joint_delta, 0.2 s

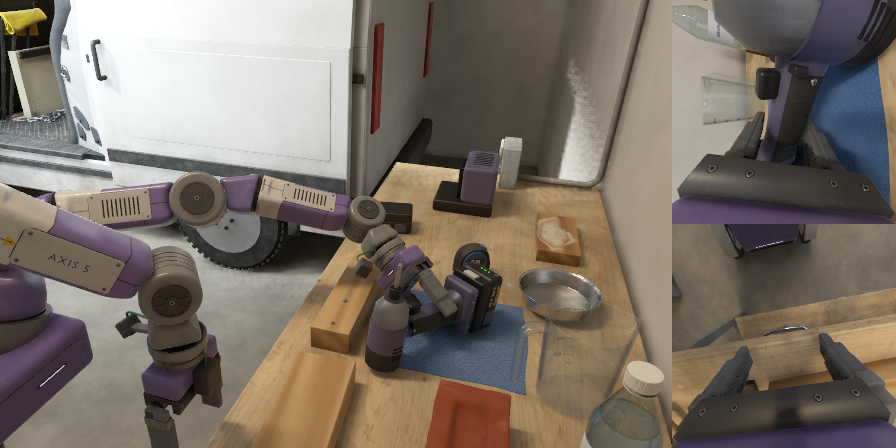R joints -28 46 -3 90 -20 55 39, 469 25 51, 0 0 -100, 0 100 0, 94. L joints 30 69 14 29 30 48 11, 744 366 54, 74 -43 -52, -47 21 -85, 53. Torso joints 194. Camera 807 -392 607, -28 85 -45, 95 32 1

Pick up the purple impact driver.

R500497500505499497501500 L494463499524501500515490
